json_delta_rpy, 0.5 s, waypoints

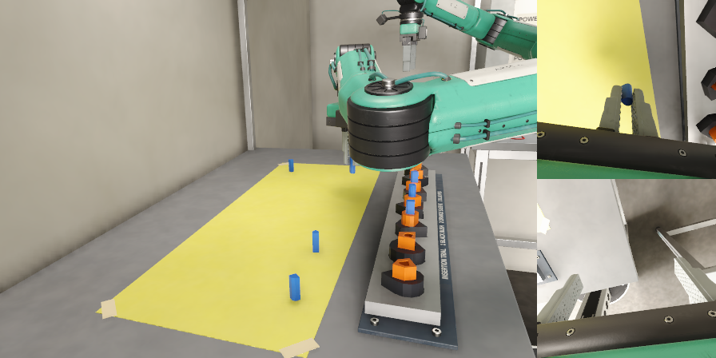R 480 -345 267, 0 0 -100, 0 -100 0, 110. L 531 141 93, 1 0 -100, -95 31 -1, 13. Base. Camera 309 1012 326, 43 -86 -29, -90 -43 -5

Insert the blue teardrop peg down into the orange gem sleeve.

{"right": {"position": {"x": 0.4, "y": 0.2, "z": -0.1}, "rotation": {"roll": 0.0, "pitch": -0.1, "yaw": 0.0}}, "left": {"position": {"x": -113.0, "y": -56.6, "z": 12.3}, "rotation": {"roll": -0.3, "pitch": 0.8, "yaw": -19.6}, "grip": 0.00}, "base": {"forward": -0.5, "left": -0.4, "turn_left": 0.0}}
